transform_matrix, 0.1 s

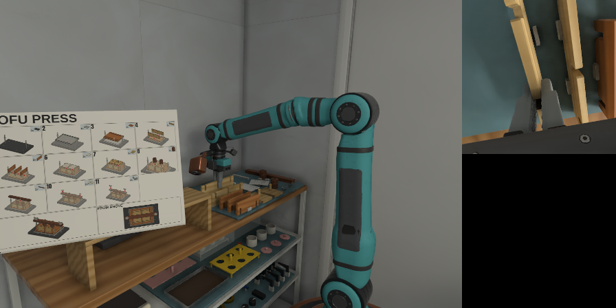R 619 105 72, -1 -1 -100, -99 -15 1, 8. Base. Camera -343 889 489, 73 -65 -22, -66 -75 1
matrix: 0.149 -0.989 -0.006 0.619 -0.989 -0.149 -0.006 0.105 0.005 0.007 -1.000 0.072; gripper: 0.008
base: 0.000 0.000 0.000

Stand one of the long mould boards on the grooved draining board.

matrix: 0.159 -0.986 -0.039 0.620 -0.987 -0.159 -0.012 0.168 0.006 0.040 -0.999 0.084; gripper: 0.000
